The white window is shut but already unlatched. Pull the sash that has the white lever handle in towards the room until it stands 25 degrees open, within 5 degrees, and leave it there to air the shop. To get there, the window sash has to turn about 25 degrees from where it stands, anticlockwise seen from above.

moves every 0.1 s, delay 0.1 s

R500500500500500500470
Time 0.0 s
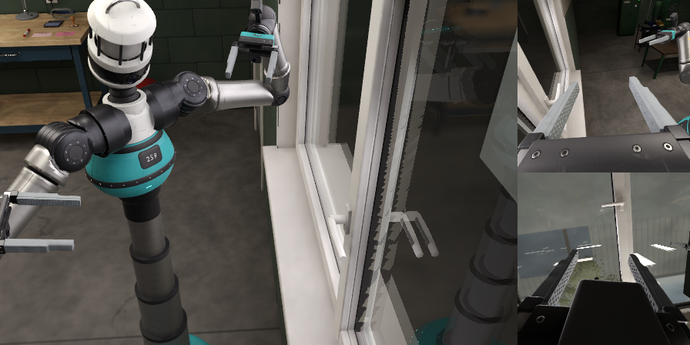C534 R424632404597518515489479597080e354678431 L496612503485525404401492513080e514659586

R505502502498498500500
R513504505494496501500
R523507509490494502500
R532510512486491502500
R536511514485490502500
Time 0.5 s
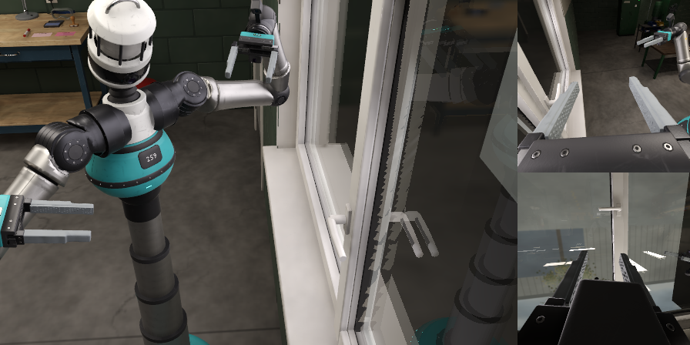C534 R431634406596522519483489598050e355677430 L496612503485525404401492513080e514659586

R536511514484490502500
R536511514484490503500
R537512513484489503500
R537512513484489502500
R536512513484490502500
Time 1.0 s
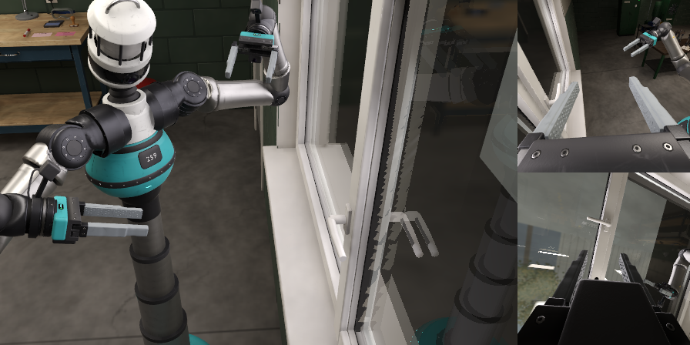C534 R451641413589535530463516592050e359669423 L496612503485525404401492513080e514659586

R536511513484490503500
R537511513484490503500
R537511512484490503500
R537511513484490503500
R537510513484490503500
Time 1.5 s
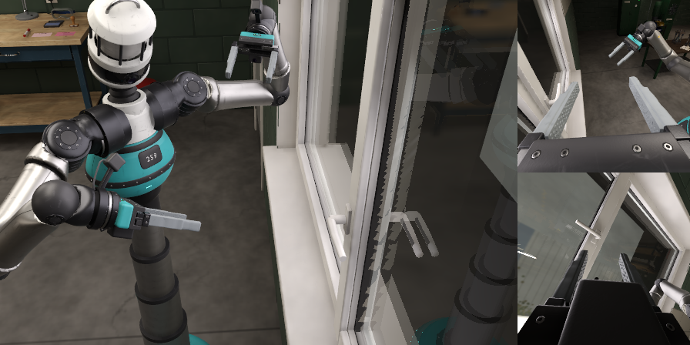C534 R471647420580550533446538575050e373663415 L496612503485525404401492513080e513659586

R537511512484491503500
R537511512484491503500
R537511512484491504500
R536510511484491504500
R536510511483491504500
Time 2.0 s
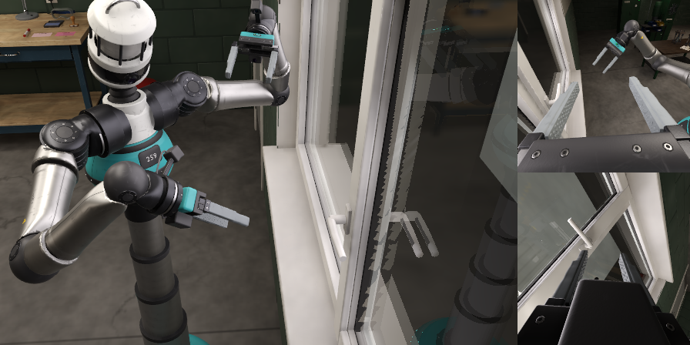C534 R491653426570565530431551551050e398661412 L496612503485525404401492513080e514659586

R537510511483491504500
R537509510484492504500
R537509510484492504500
R537509510483492505500
R538508510483493505500
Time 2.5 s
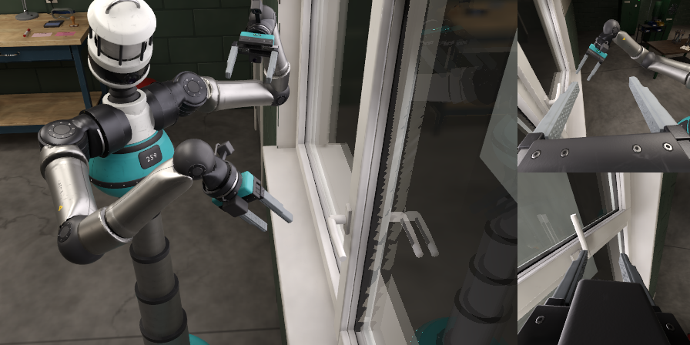C534 R511659431559578519420555522050e420653416 L496612503485525404401492513080e514659586

R538506509483494505500
R538505509483495506500
R537503508483497507500
R531500506485499506500
R522497503489502505500
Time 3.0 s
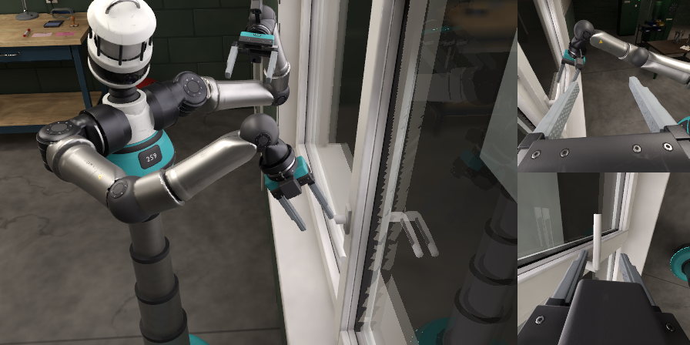C534 R531661435547588498412547497050e441640430 L496612503485525404401492513080e514659586

R512497501493502503500
hold
hold
R501502499
R505510499
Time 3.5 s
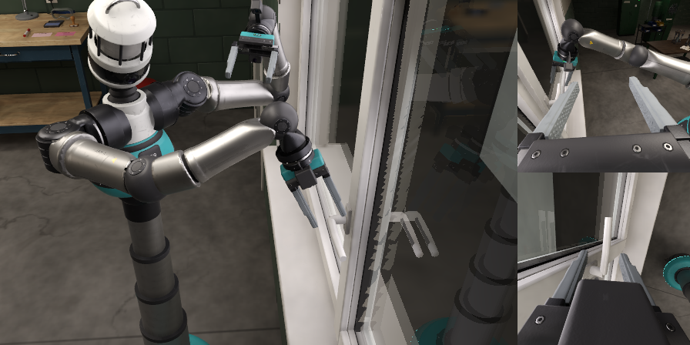C534 R535661435543590490410543495050e448635438 L496612503485525404401492513080e514659586

R509520498
R513529496500501499500
R514532495
R512528496
R510521497500500500460
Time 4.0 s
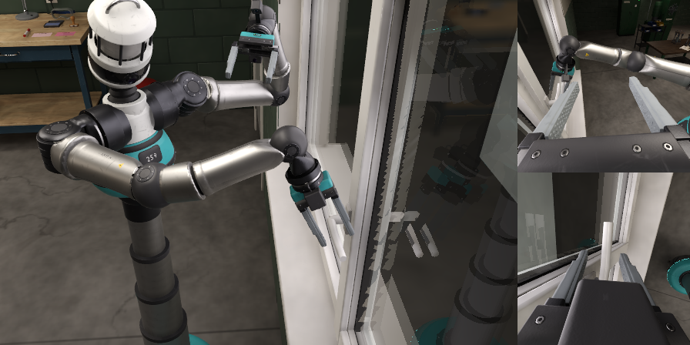C534 R541673433544589490410543496050e450640440 L496612503485525404401492513080e514659586

R506514498500500500460
R504507499500500499460
R502502499500500499464
R500501499
hold
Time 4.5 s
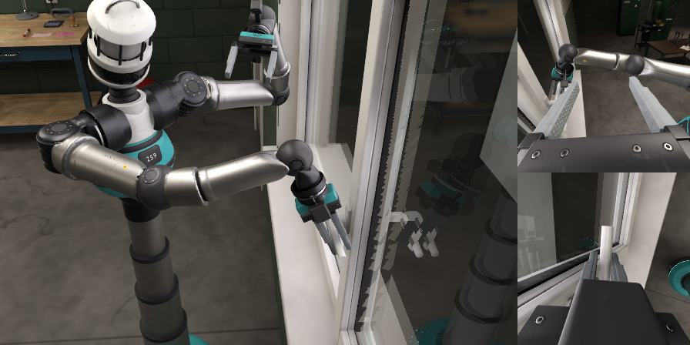C534 R543679433544589490410544496017e452642442 L495612503485525404401492513080e514659586

hold
R500498500500500500500
R496498500500499501500
R488498499500498501500
R479498498501497501500e485509481
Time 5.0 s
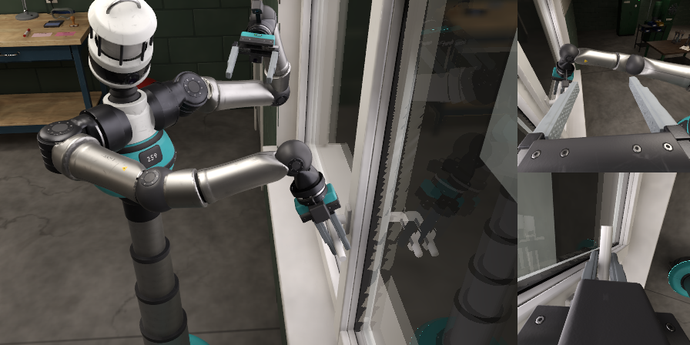C534 R542679432544589490410543495017e451643441 L496612503485525404401491513080e514659586

R469498496501496500500e477514473
R462498495500495500500e472514470
R457498493500494500500
R454498491501494501500
R452498489501494501500
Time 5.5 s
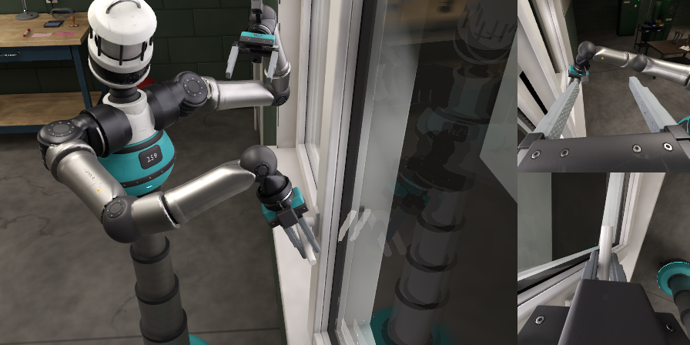C534 R524679430545589494411544487017e438650427 L496612503485525404401492513080e514659586

R452498488501494501500
R452498486500494501500
R453498485500494500500
R454498484500494500500
R455498483501494501500
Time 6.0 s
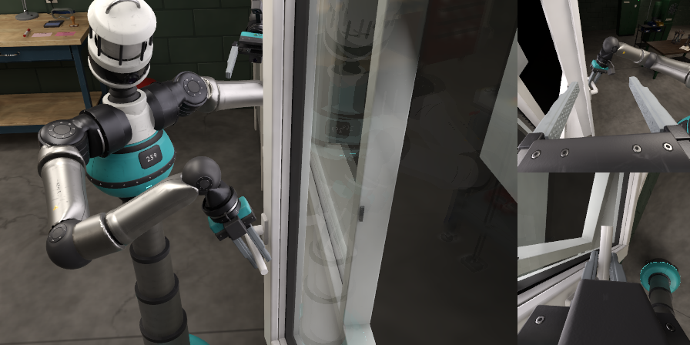C534 R499679424545589499413543476017e415654415 L496612503485525404401492513080e514659586

R456499482501494501500
R456499480500494500500
R456499479500494500500
R457499478500494501500
R461499479500495501500
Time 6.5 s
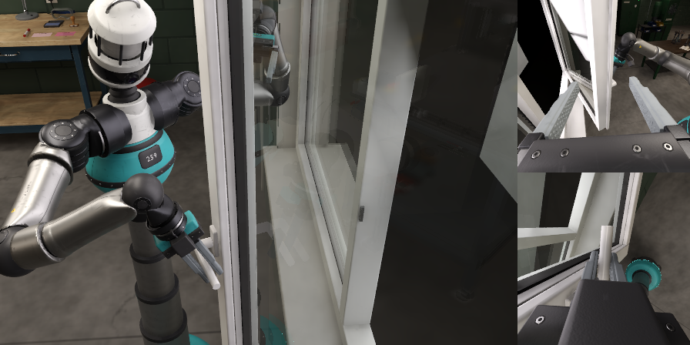C534 R475679415544589505417543465017e390655411 L496612503485525404401492513080e514659586

R467499481500496500500
R475499484500497500500
R481499488500498500500
R488499491500499500500
R494499494
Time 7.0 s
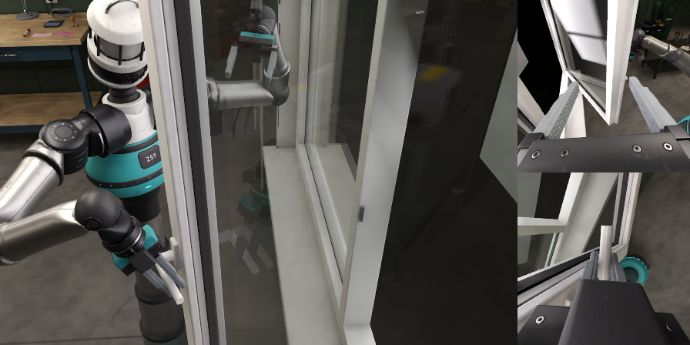C534 R459679407544590509420543458017e374653413 L496612503485525404401492513080e514659586

R498499497501500500500
hold
hold
hold
R501499499500501500528
hold
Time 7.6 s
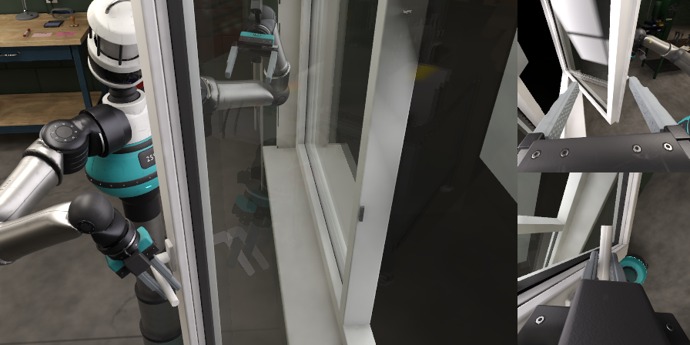C534 R458679407543590509420543458017e372652414 L496612503485525404401492513080e514659586

hold
hold
hold
hold
R499497500
R495490500
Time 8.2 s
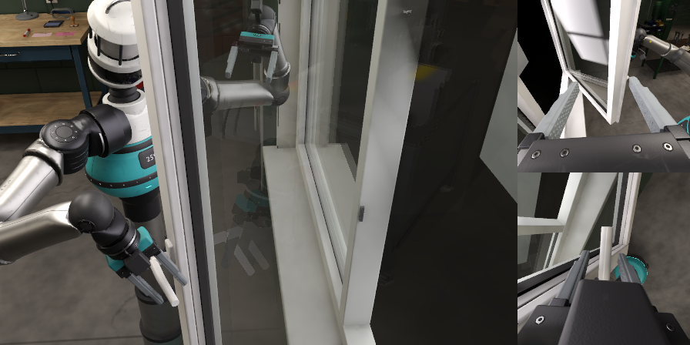C534 R458678406544590509420543458045e372652413 L496612503485525404401492513080e514659586

R488480500
R480471500
R474465500
R469467500
R465472500
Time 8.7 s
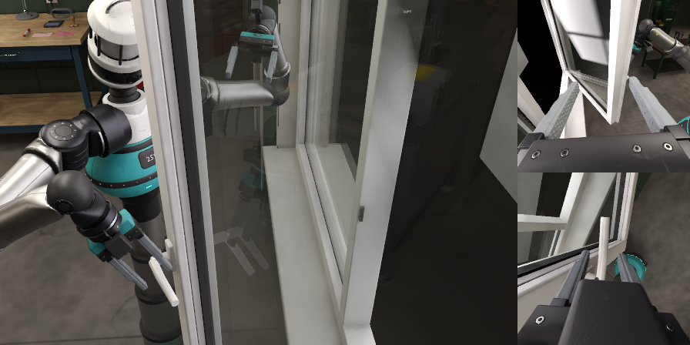C534 R450667407544589509420543458045e368648414 L496612503485525404401492513080e514659586

R461477499
R463484500
R471491500
R482496500
R492499500
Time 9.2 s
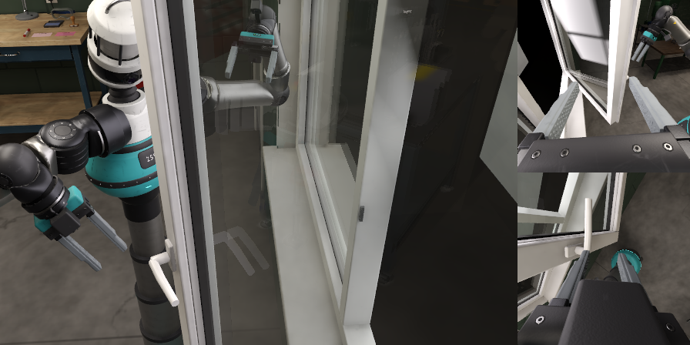C534 R432656407544589509420544458045e355642420 L496612503485525404401492513080e514659586

hold
hold
hold
hold
hold
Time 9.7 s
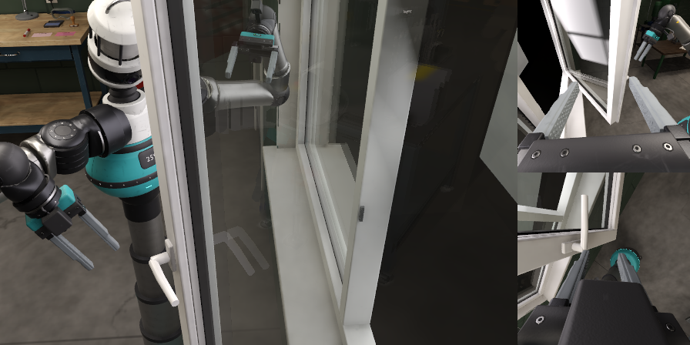C534 R430655407544589509420543458045e353642421 L496612503485525404401492513080e514659586

hold
hold
hold
hold
hold
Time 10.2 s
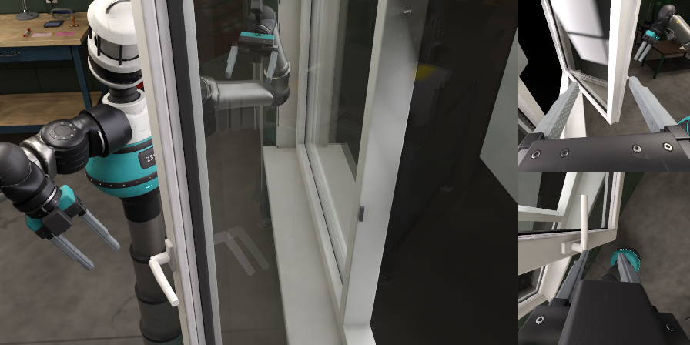C534 R430655407544589509420543458045e353642421 L496612503485525404401492513080e514659586

done
